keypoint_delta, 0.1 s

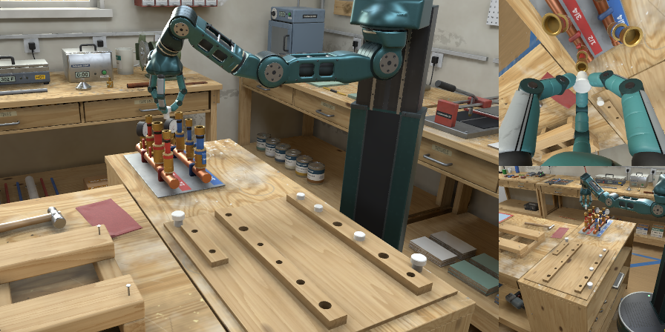R -221 348 1301, 0 100 0, 82 0 -58, 18, tips 0 -18 152, 16 9 151, -14 8 152. Base. Camera 594, 1 37 93, 100 -3 0

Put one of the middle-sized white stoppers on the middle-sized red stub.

R500503499512500491487500509t500525486i471483479m531481476 B500500500
